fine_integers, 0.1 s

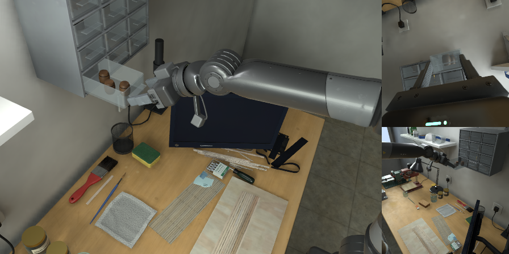R 676 -5 502, 82 0 -58, -1 100 -1, 68. Camera 343 501 1000, 26 -66 -71, -89 -45 9
67579,-521,50188,-121,21867,-70,6763

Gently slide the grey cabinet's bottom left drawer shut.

67589,-524,50156,-94,21810,-24,5063
